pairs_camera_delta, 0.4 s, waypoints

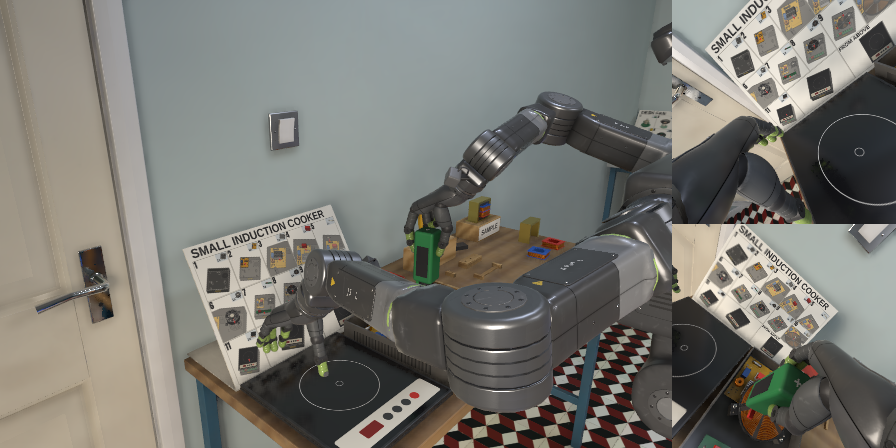R 184 47 998, 0 95 30, -77 -19 61, 36, tips 14 21 124, 24 71 125, 6 72 126, -10 43 56, -22 42 51. L -63 229 868, 2 95 32, 70 22 -68, 96, tips 15 12 123, 21 -106 124, 4 -106 125, -13 -107 122, -28 -104 102. Base. Camera 627, -2 -95 -32

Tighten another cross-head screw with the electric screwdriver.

R: position x=-7 y=+9 z=-4 rotation rx=+0.1 ry=+2.4 rz=+0.7 grip=-15 thumb thumb_x=+3 thumb_y=+35 thumb_z=-12 index index_x=-2 index_y=-19 index_z=-6 middle middle_x=-1 middle_y=-17 middle_z=-7 ring ring_x=+0 ring_y=-1 ring_z=+0 little little_x=+1 little_y=+0 little_z=+0 | L: position x=+1 y=-1 z=+1 rotation rx=+0.0 ry=+0.0 rz=+0.1
